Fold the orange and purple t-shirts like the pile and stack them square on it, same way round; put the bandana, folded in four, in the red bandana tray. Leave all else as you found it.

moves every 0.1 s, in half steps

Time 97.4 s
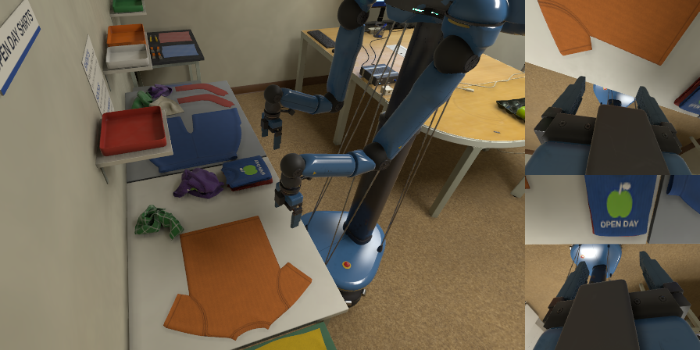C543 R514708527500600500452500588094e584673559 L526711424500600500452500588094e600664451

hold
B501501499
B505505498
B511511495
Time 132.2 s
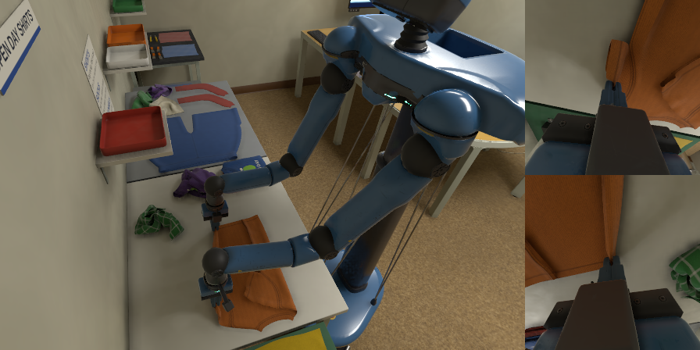C543 R458753442491600497406491468004e534700480 L468745363491600497594509532004e551691383

R513486505497500510500 L534468512497500510500
R516484504496500511500 L537466512496500511500
R518484505495500513500 L539466513496500511500
R519484506495500513500 L541468514495500513500
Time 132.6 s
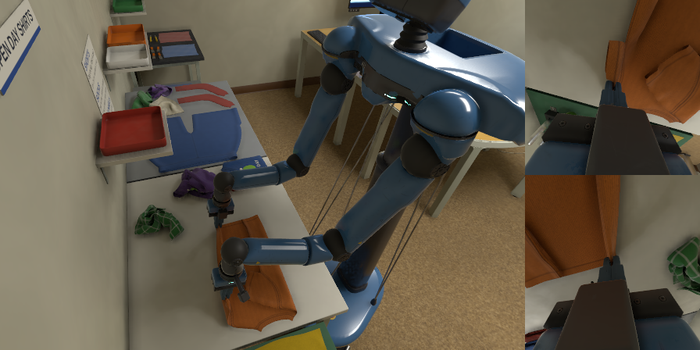C543 R461749443483598494407482469004e542703483 L476738365483598494593518532004e563698386

R519486506495500513500 L541472514495500513500
R517488507497500514500 L541476514495500513500
R513492505496500516500 L540482515497500514500
R511494504494500515500 L540488515497500514500
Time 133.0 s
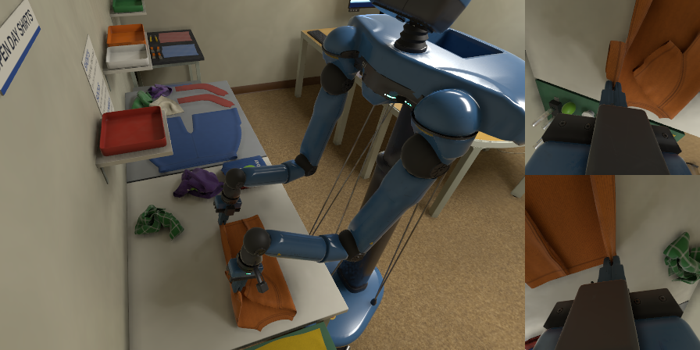C543 R465747444472596491409470470004e550705488 L485732368472596491591529531004e575703389

R510498503495500513500 L541496514495500513500
R508500502495500513500 L541504514494500515500
R508504502494500515500 L541514514494500515500
R505506503496500516500 L541520514495500513500
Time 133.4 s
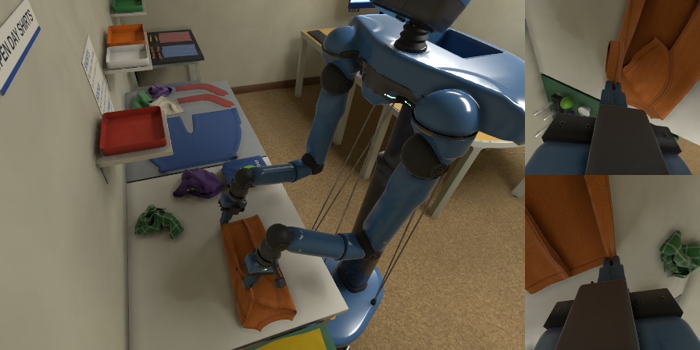C543 R467747445462592487413460471004e558707492 L494733371462592487587540529004e591706393

R505508503497500514500 L541526514497500514500
R503508502495500513500 L541528514496500516500
R502508501495500513500 L536528513494500515500
R502508501495500513500 L534530512495500513500
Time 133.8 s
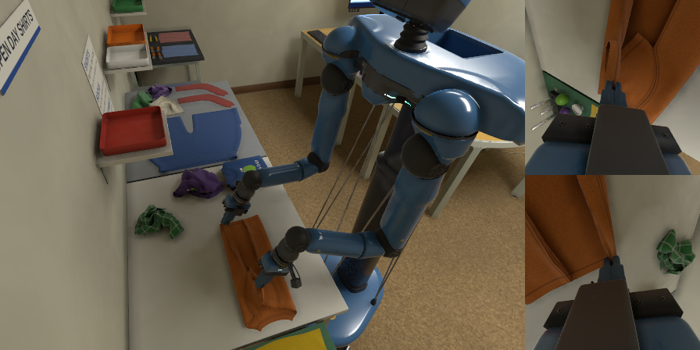C543 R468748445453587484418450473004e564707495 L503739374452586484582550528004e608707396

R502510501496500511500 L531534510496502511500
R498512499496500511500 L529536509497500510500
R497516498496500511500 L525540509497500510500
R495516497497500510500 L523540508497500510500
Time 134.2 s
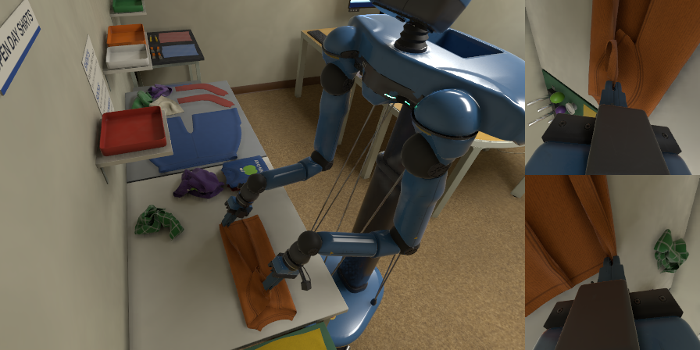C543 R467751445445582481423442474004e568707498 L509747376445582482578557526004e620705397

R495514497498500508500 L519534506498500508500
R497510498 L511526504499500506500
R498506499499500502500 L505514503
hold
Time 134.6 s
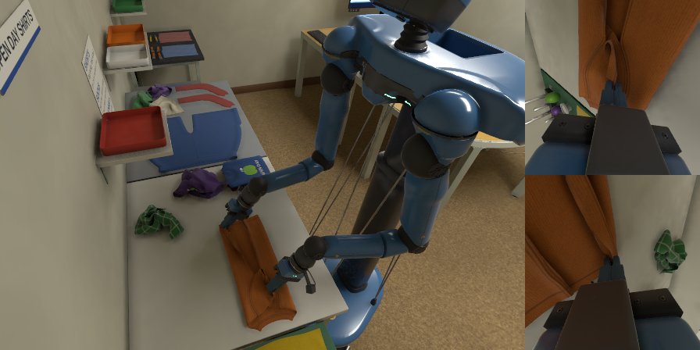C543 R467753444442579480425439475004e569707498 L512753377442579481575561525004e626704397

hold
hold
hold
R502496501503500495522 L501498498501500494522
R502492501504500489500 L501494498502500488500
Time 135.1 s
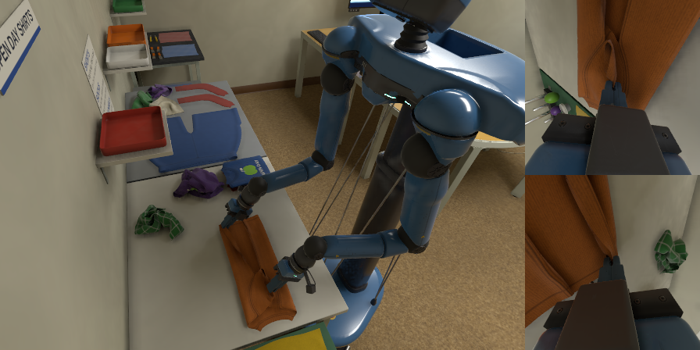C543 R467753445443580481424440475004e568707498 L512753377443580481576560526004e625704397

R502492501507500483500 L502492501505500482500
R502492501507500479500 L503494502507500479500
R503494502509500475500 L503496502508500474500
R505500503510500474500 L503498502509500473500
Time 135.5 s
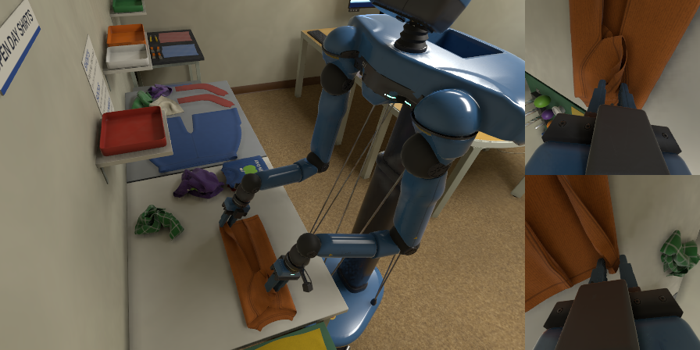C543 R467752445456589485416454472026e562707494 L513751378457589485584546528026e618706397

R505504503510500474500 L504502500509500473500
R506504501509500473500 L506504501509500471500
R506504501509500473500 L508504502511500472500
R508504502510500474500 L507504504510500474500
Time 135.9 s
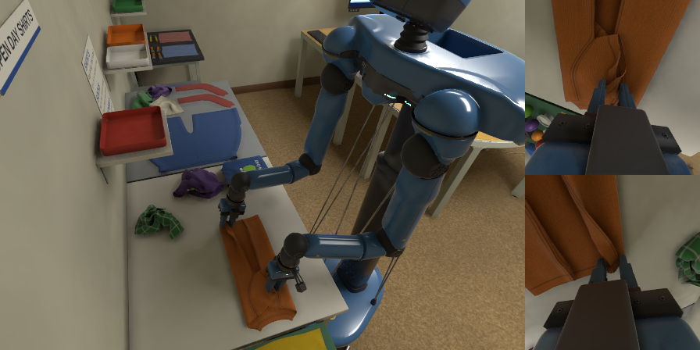C543 R469753445475597492409474469026e553706489 L514752378476597492592525530026e606707395

R510504503509500475500 L510502503508500474500
R511502504509500475500 L511502504508500477500
R515500506508500477500 L515502506507500479500
R519500506507502479500 L523502508506500481500
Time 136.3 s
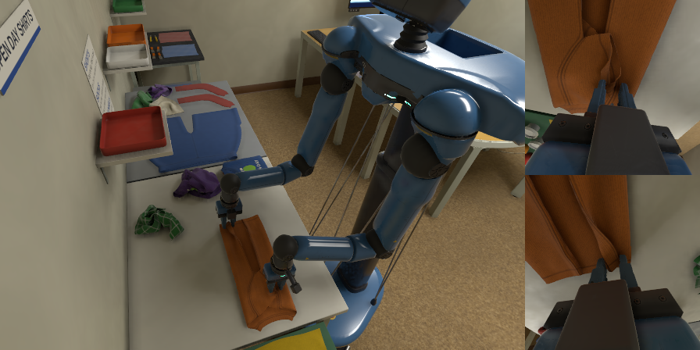C543 R471753446493600498406493468026e545704485 L517753379494600498595506531026e598707394

R526500510508502477500 L534500512505500482500
R533498511508500477500 L545500514504500484500
R539500513506500481500 L548500516505500487500
R537500512505500482500 L544500516504500489500
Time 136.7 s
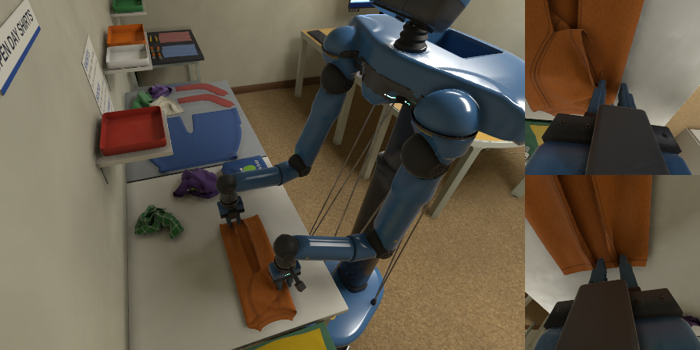C543 R478754448510599504406510469026e543703484 L526753382506600501595494531026e600707394

R531498510504500489500 L533498511502500492500
R521494507 L516496504
R516478500497500505500 L494478490500500504500
R514458492493500517500 L477460476497500510500
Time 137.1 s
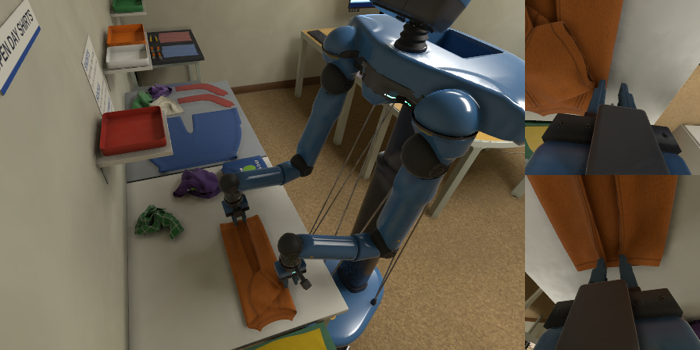C543 R483751450513599505406514469026e545704485 L529751382508600502595492531026e602707395

R510454490493500521500 L472456473496500511500
R507462492494500519500 L473462478496500511500
R503478495 L485478487
hold
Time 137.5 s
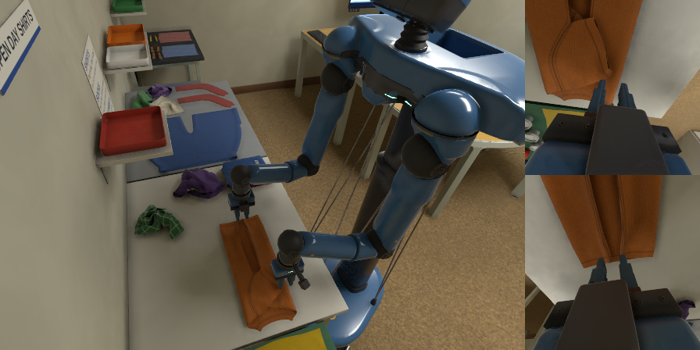C543 R485743448500600500405500469026e551705487 L524743378500600500595500532026e599707394

hold
hold
R499500497500500500540 L491500492500500500540
R499500493499500502540 L482500483499500502540
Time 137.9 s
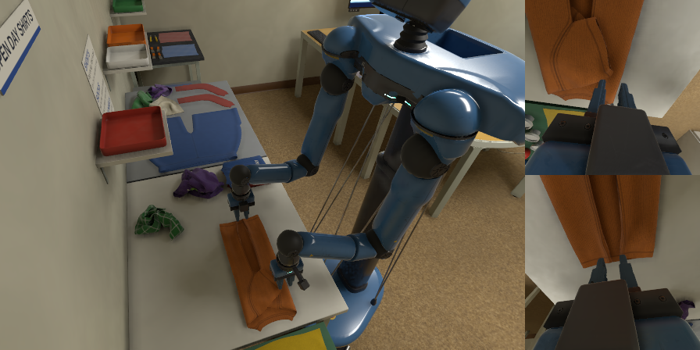C543 R485743448500600500405500469026e551705487 L523743377501600500595500531026e598707394

R500506488499498502540 L474506474499500502540
R500512488500498500540 L467510470500498500540
R501516489500500500540 L466514471502500501533
R500520491500500500537 L468516475
